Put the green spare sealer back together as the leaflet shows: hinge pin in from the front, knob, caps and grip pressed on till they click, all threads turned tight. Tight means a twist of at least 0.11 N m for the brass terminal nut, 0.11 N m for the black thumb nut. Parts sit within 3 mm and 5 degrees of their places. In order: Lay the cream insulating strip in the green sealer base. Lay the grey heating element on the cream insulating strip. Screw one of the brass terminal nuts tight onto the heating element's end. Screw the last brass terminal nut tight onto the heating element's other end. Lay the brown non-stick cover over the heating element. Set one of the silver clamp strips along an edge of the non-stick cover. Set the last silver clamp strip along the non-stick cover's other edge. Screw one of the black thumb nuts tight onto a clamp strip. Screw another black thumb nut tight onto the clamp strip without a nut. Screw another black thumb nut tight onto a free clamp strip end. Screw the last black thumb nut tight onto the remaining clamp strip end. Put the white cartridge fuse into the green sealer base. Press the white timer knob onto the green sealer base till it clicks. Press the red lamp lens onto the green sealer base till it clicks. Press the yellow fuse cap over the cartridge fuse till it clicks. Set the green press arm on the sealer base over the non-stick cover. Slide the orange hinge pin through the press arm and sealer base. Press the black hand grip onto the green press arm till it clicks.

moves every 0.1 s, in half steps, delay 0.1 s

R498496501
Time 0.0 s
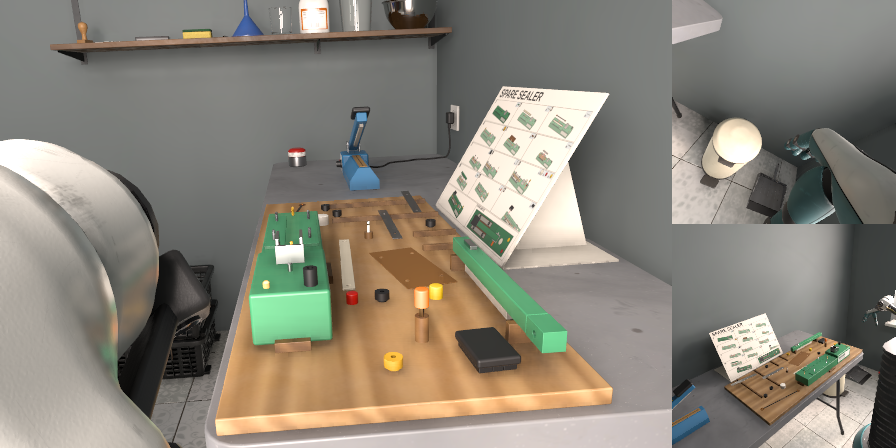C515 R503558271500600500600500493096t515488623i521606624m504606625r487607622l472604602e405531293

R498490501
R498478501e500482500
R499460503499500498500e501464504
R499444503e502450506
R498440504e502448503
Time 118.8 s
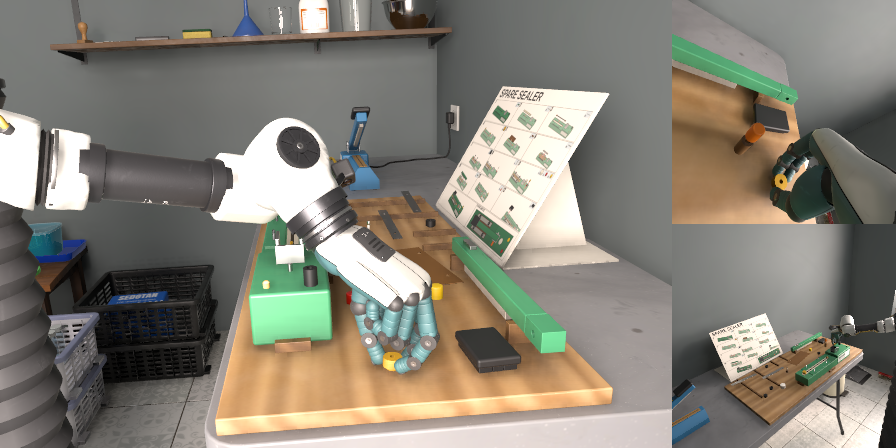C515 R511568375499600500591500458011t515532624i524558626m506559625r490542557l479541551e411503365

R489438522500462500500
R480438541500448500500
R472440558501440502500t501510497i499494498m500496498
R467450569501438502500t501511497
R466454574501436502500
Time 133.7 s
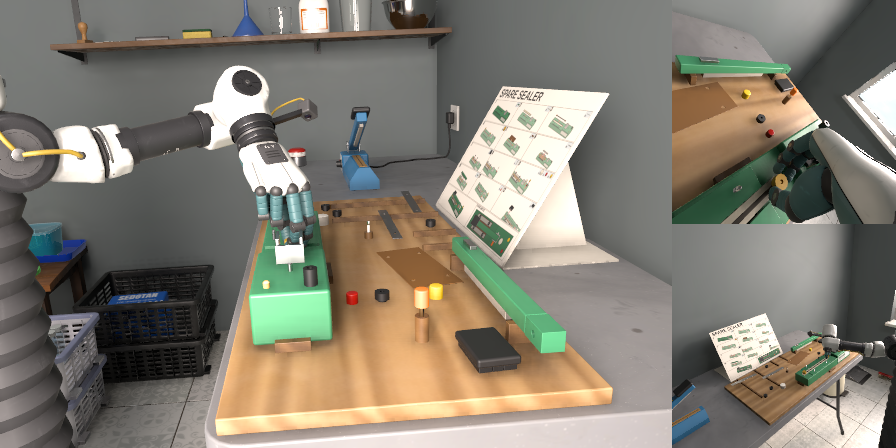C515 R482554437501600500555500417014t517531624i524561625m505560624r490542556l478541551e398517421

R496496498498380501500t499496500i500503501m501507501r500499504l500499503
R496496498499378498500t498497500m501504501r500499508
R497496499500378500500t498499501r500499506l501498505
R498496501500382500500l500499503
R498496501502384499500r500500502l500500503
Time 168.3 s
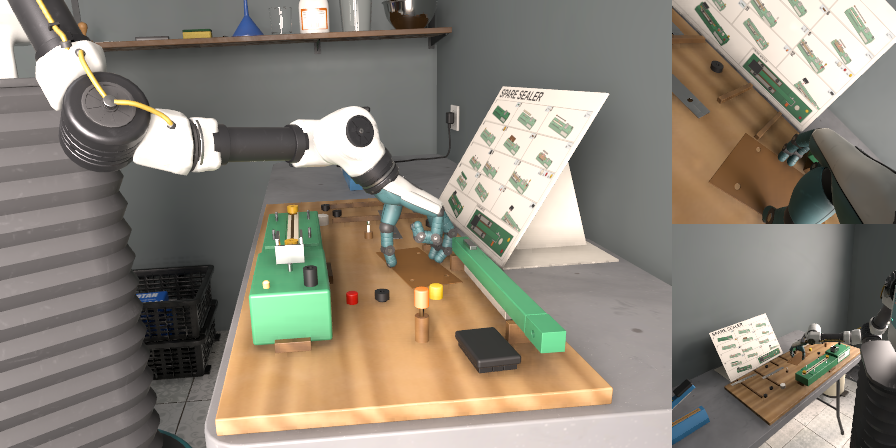C515 R528568452500600500597500523058t515510624i524582625m507585625r490540564l479539558e429509420

R498498501r500500497l501501497
hold
Rr500500497
R498496501r500500497l500500498
R498478501
R497458502
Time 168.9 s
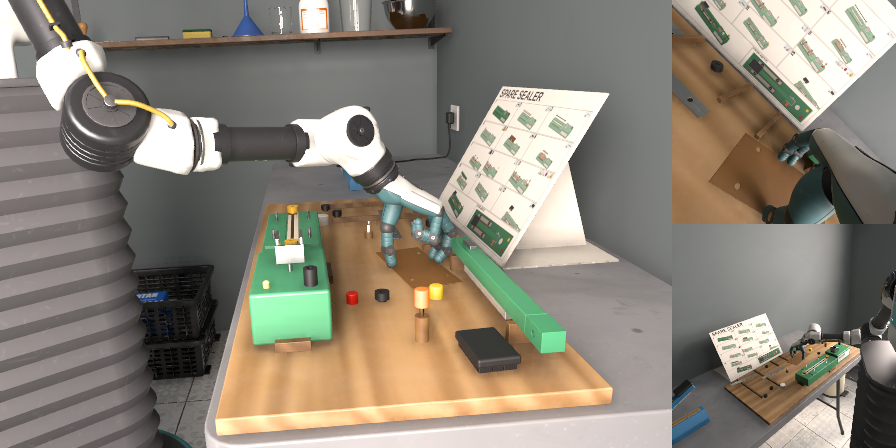C515 R528568452500600500597500523058t515511625i524582625m507585625r490540560l479540554e429509420

R486438505502502499500r500501498l500501498
R470432509500504500500
R441436517500506500500
R418442525500508500500r499501499l500501499
R401448530500510500500
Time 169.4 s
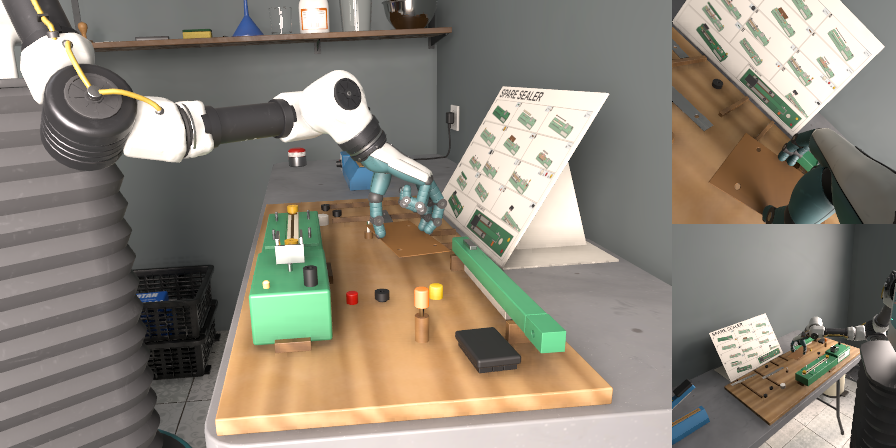C515 R522555453500600500598500520058t515511625i524582625m507585625r491541557l479541552e426507412

R397452530500510500500
R395460531501510502500r500502499
R394466532501510502500
R395478534499510503500
R398492532498510501500
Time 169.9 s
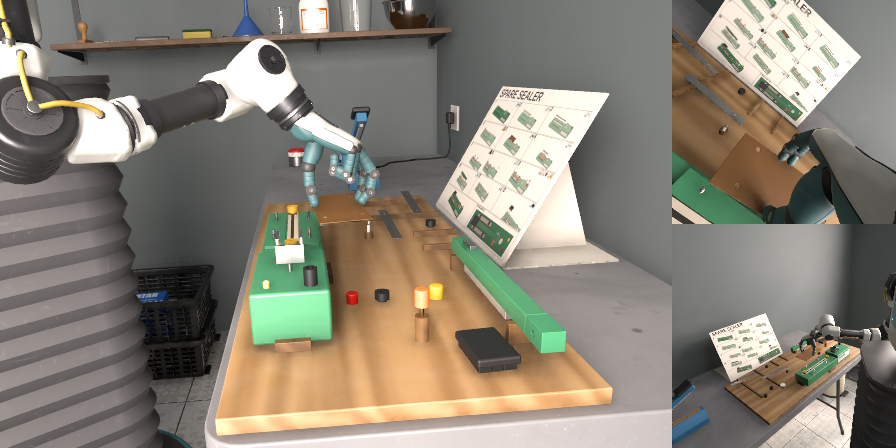C515 R497544460501600500599499511058t515511625i524582625m507585625r490543556l478542551e410510407

R425514525
R455530516500504500500
R483526507
R495512503499502503500
hold
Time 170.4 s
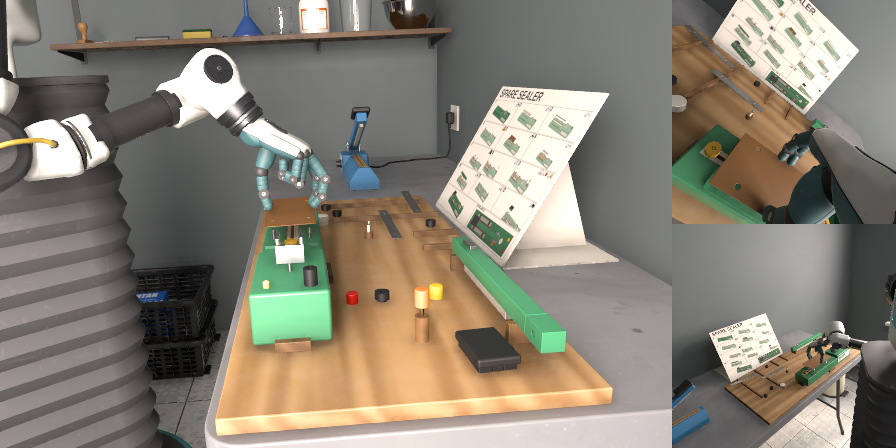C515 R480547465501600500600499506058t515511625i524582625m507585625r490543556l478542551e391517418

hold
hold
hold
hold
R501498504
hold
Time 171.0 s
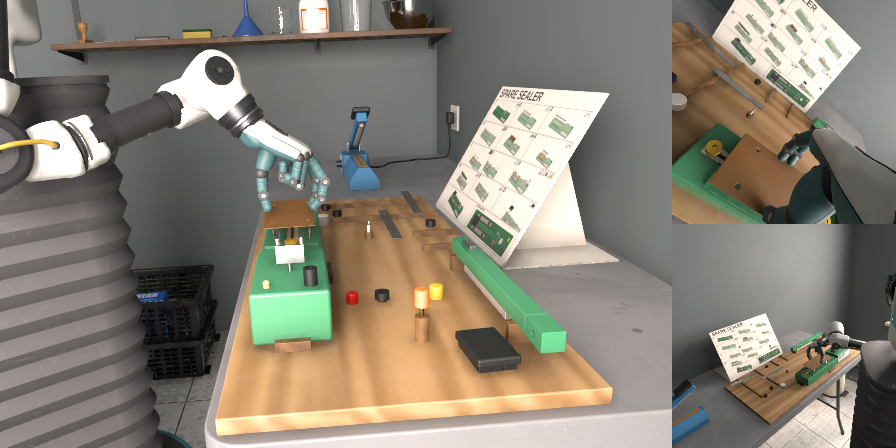C515 R480548465500600500600500506058t515511625i524582625m507585625r490543556l478542551e391518419

hold
hold
R502500503497500499500
R503502505492502498500
R502506506490502500500
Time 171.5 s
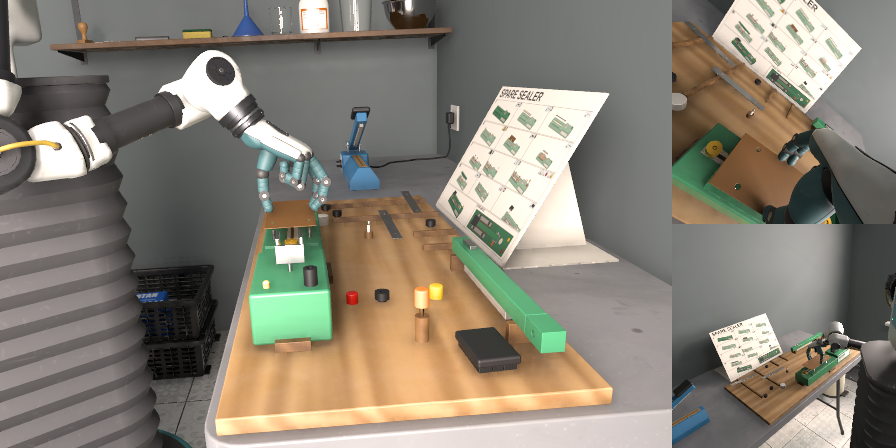C515 R481548465500600499600500506058t515511625i524582625m507585625r490543556l478542551e391518420

R500508507492500498500
R501510504
R499510503
R498510501
R498510501503500501500
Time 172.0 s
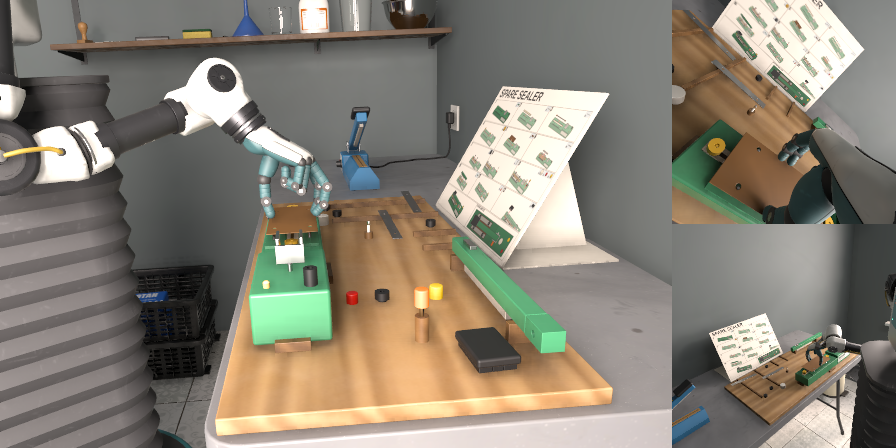C515 R481551466501600494600499505056t515511625i524582625m507583625r490543556l478542551e390519426

R499496503500500500500
R501490502500500500500
hold
hold
hold
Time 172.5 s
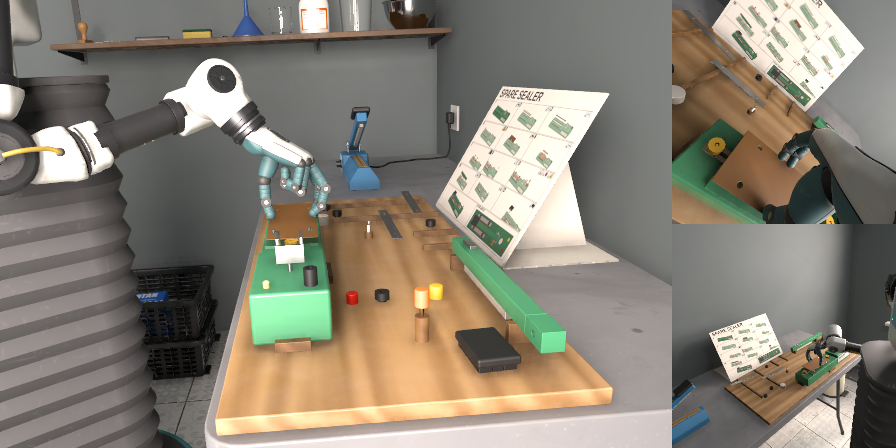C515 R481551465501600495600500505055t515512625i524583625m507580624r490543556l478542551e390519425

hold
R501498504497500499500
R497498507482500498500
R497500509474500498500
hold
Rt500507499i499494500m500496500
Rt499499500i500499501m500500501r500499502l500499502
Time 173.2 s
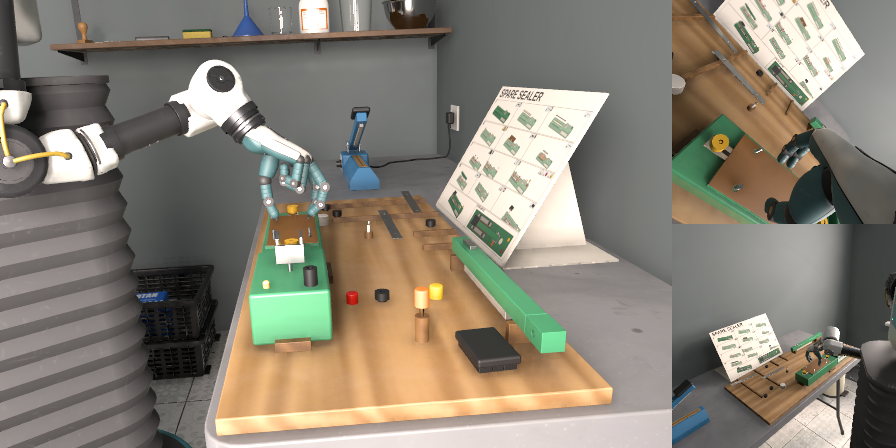C515 R481551466502599484600499505046t516518624i524578625m507580624r490543556l478542551e388521435

R499500498503500501500t499502500i500496501m500496501r500497510l501497509
R500498500t499502501i500496501m500496501
Rt500503500i500494500
Rt500504500i500494500m500495500
Rt500491500i500508500m500505500r500500501
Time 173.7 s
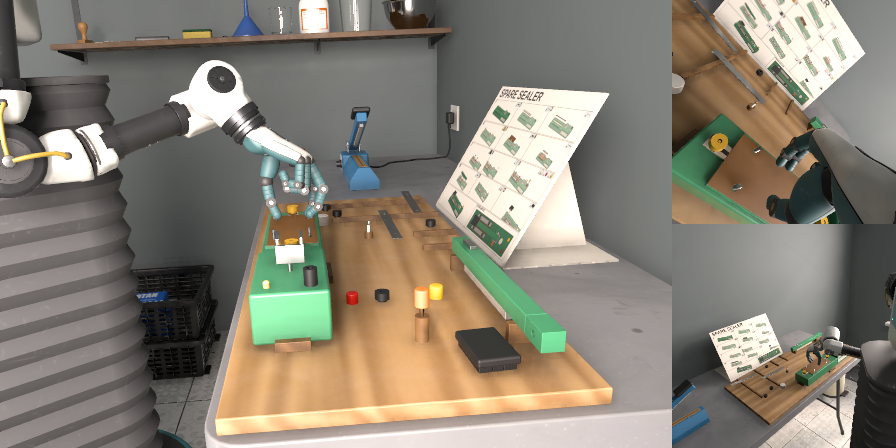C515 R481551466502599484600499505036t515523625i523572626m507575625r490540565l479539559e388521433

Rt500478500i500521500m500518500
R498498501t500479500
Ri500513499
hold
hold
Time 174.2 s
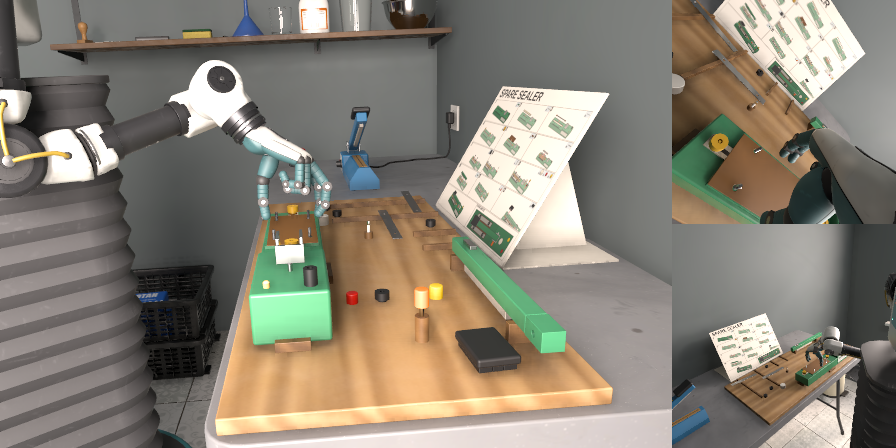C515 R481551466501599484600499505072t515503625i524590626m507591626r490540566l479539560e388521433

hold
hold
R499486503
R499476503
R499480503
hold
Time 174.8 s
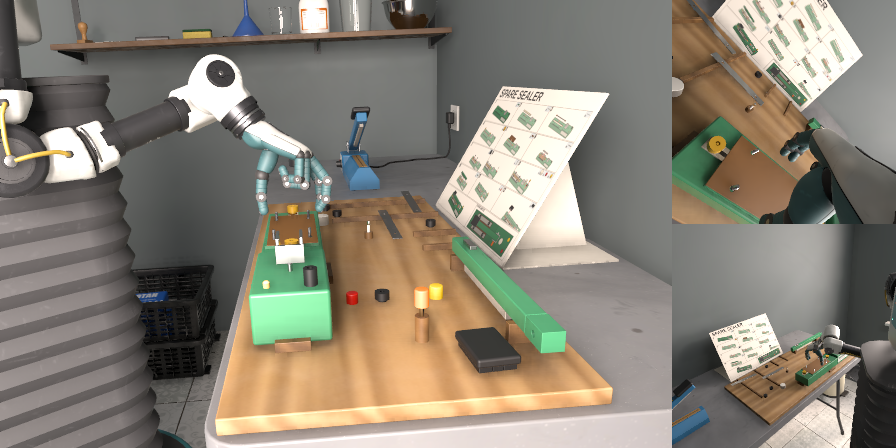C515 R481548466502599484600499505075t515502624i524591625m507592625r490540566l479539560e388521434

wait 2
Rt500498500i499502500m499494499
Rt500494500i496507500m498477491
Rt500490499i494511499m499457470
Rt500488499i493511499m500459455
Ri495507499m502476463
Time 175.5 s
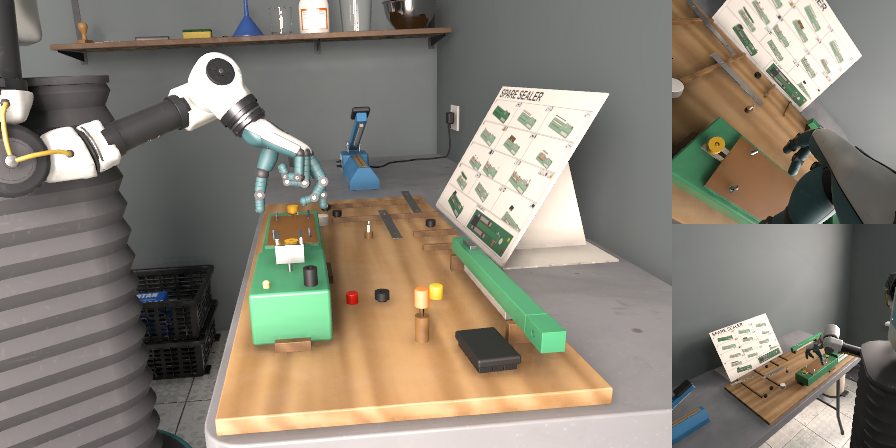C515 R481548466501599484600499505069t515495624i519600625m504558607r490540566l479539560e389521434

hold
Rm500498493
Rm500500495
hold
hold
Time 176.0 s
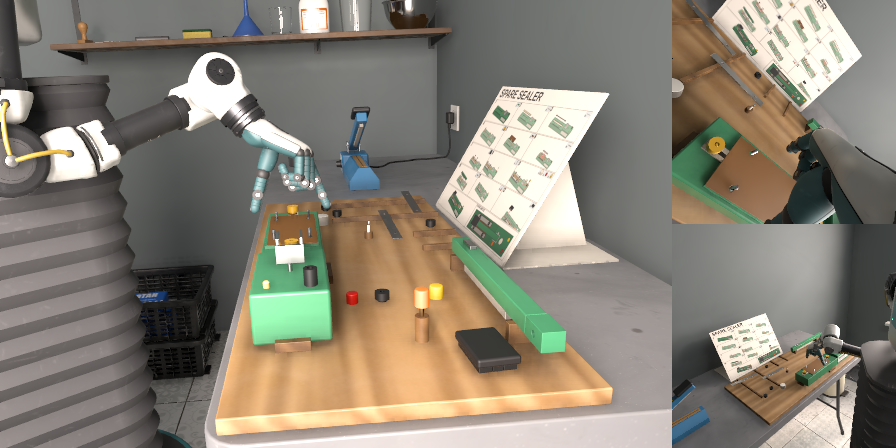C515 R481548466501599484600499505070t515488623i515604624m506543577r490540566l479539560e389521434

R515488514503500501500t500511501i500495501
R533484530506500501500t500516501i499488501
R560492555507498500500t500515499i500488501
R581510575510498500500t500511493i500493499
R595518588513498501500t500512486i500493491
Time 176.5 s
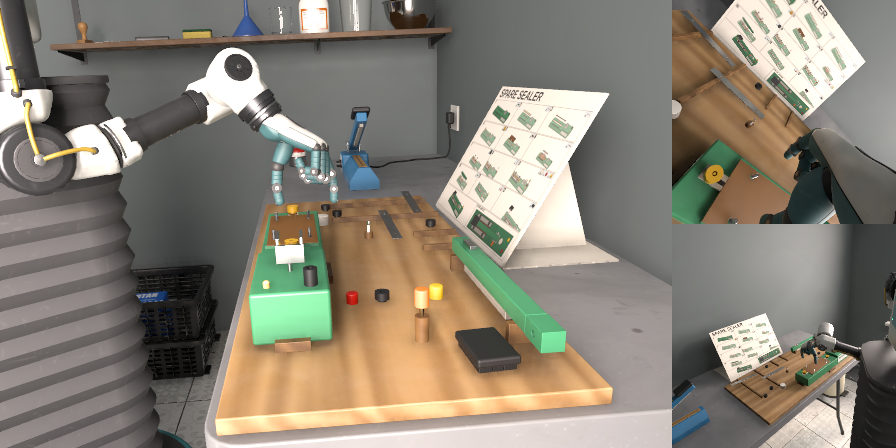C515 R489547474501599489600500506049t515504623i515591626m506544575r490540566l479539560e395522439

R596520586514498500500t501511484i500491485
R598520588514498500500t501511488i501489483
R595522588514498500500t501512494i501490489
R591526585514498500500t501508498i502490495
R582534577514498500500i501491499
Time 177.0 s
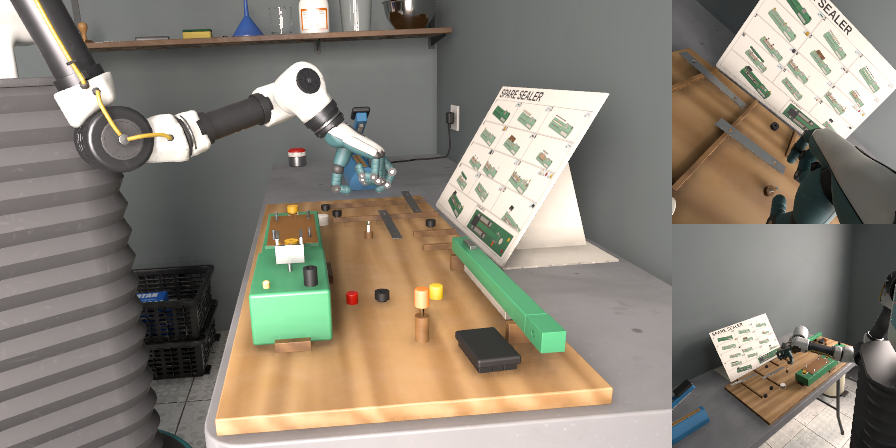C515 R513554496499600500600501507023t516521606i516576608m506544575r490540566l479539560e416518456

R559538554512498499500t501500500i501495500
R534540532t500499500i500497500
R512526514503500498500
hold
Rt500502499i501497499m500500498r500500499l500501499
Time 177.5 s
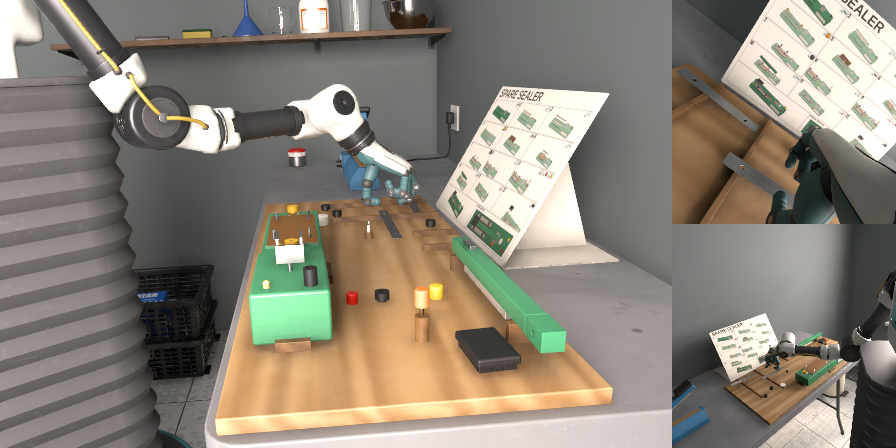C515 R524562507499600507600501508018t517523606i517569608m506544574r490540566l479539560e428512466

R497496499502500499500t500503500i500499500m500499500r500501500l500501500
Rt500502500i500498500m500500499l500500499
Rt500500501i499501501m500500501r500500501l500500501
R497506499t500501500i500501500
R497520499
